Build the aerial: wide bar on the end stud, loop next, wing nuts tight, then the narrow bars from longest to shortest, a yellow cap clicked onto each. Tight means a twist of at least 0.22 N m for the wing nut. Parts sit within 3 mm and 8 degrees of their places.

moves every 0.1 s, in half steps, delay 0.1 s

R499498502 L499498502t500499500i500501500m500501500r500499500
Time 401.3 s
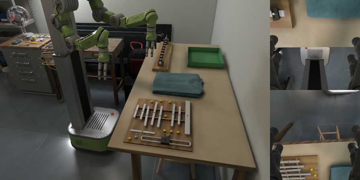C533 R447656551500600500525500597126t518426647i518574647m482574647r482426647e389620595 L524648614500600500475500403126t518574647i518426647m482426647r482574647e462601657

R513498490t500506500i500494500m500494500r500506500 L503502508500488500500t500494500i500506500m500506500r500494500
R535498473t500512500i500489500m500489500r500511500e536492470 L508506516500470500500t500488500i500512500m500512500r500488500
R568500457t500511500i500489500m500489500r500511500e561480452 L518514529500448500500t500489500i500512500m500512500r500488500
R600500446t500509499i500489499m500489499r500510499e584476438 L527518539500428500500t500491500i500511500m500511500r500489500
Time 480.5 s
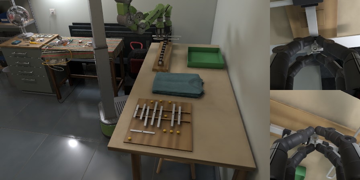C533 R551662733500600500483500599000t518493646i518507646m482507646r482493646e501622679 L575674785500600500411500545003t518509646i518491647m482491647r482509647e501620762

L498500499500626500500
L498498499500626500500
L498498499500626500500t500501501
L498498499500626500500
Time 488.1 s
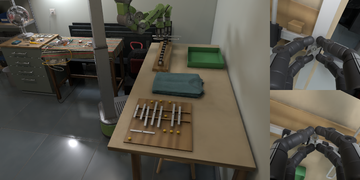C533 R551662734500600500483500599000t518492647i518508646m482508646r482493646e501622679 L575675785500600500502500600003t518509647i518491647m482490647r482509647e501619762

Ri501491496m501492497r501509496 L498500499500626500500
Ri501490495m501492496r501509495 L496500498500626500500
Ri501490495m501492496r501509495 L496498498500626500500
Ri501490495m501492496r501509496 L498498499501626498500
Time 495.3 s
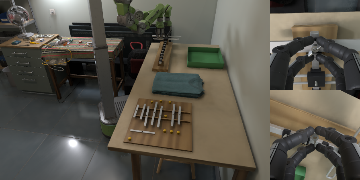C533 R551662734500600500483500598000t518492646i518508646m482508646r482493646e501623679 L575675785500600500597499474003t518510646i518491647m482491646r482510647e500617762

R503500508500462500500 L496494498500436500500t497510501i500495500m500486502r500505500
R505500513500438500500 L496476500500446500500t498509501m500487501
R506500516500420500500 L488458504500472500500t499505501m500497500
R508502516502412501500t500508497i500489495m500490496r500510496 L462458528500476500500t502499500m500505499
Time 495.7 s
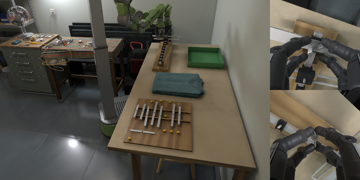C533 R552663736500600499452501588000t518492646i518508646m482508646r482493646e502621681 L574672785501600500600499508018t516519647i518485647m482478648r482515647e500617762

R510502517502410501500t500509496i500487494m500489495r500511495 L431470551500464500500t502496500m500507499
R509502519503408499500r500512495 L413478568499454502500t502495499m500506499
R507500520501408498500m500489495 L407480572499452502500
R508502518501408498500 L410482571501452503500
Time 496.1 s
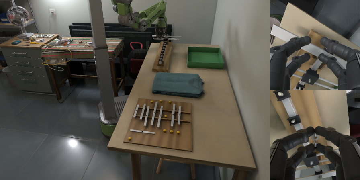C533 R554664740499600500408500540000t518492646i518507646m482508646r482493646e504618683 L561666796501600500594499534015t518516647i518485647m482484647r482515647e492620765

R510502517500408500500 L417486565501454503500
R510502517502408501500 L434488550501464503500
R511502520502408501500 L453492535501476503500
R509502519502408501500 L476494516499488502500
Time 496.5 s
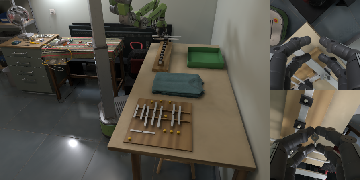C533 R556665744499600499403499476000t518492646i518507646m482508646r482493646e506615687 L546663808501600500581499559014t518515646i518485647m482484647r482515647e483622768

R509502519502408501500 L490496504499494502500
R510502517503408499500
R508502516501408498500
R508500518501408498500 L499498497
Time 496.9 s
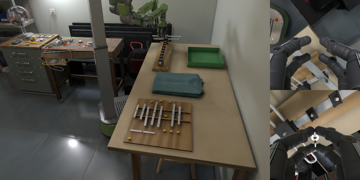C533 R559665749499600499438499421000t518492646i518507646m482508646r482493646e509611690 L544663810500600500578500563014t518515646i518485647m482484647r482515647e482622768

R508500518502408501500
R510502517502408501500
R510502517502408501500
R510502517502410501500
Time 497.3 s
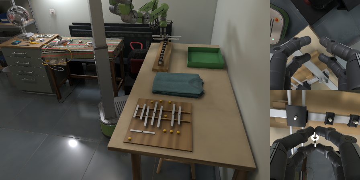C533 R561666753499600499500499400000t518492646i518507646m482508646r482493646e511607694 L544663810500600500578500563014t518515646i518485647m482484647r482515647e482622769

R508502516503416499500
R505500513503432499500
R503500508500450500500
R501498503500474500500
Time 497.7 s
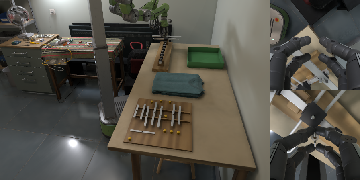C533 R563667757499600499552500415000t518492646i518507646m482508646r482493646e513603697 L544663810500600500578500563014t518515646i518485647m482484647r482515647e482622768

Rt500508497i500489495m500491496r500509496
Rt500506498i500491496m500493498r500507497
hold
Rm500492497
Rt500507497
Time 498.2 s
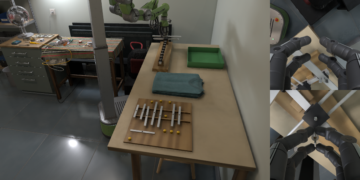C533 R563667757499600499558500419000t518492647i518508646m482508646r482493646e514602698 L544663810500600500578500563014t518515646i518485647m482484647r482515647e482622768

R506498500e508484506
R521498511
R532498518
R532504518t500508496i500489495m500491496r500509496
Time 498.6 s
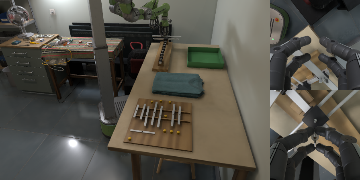C533 R565667758499600499558500419000t518492647i518508646m482508646r482493646e516599700 L544663810500600500578500563014t518515646i518485647m482484647r482515647e482621768

R521504511t500509496i500488494m500489495r500511495
R509500504i500487494m500488495r500512495
Rt500508497i500489495m500490496r500510496
Rt500505498i500492497m500493497r500508497
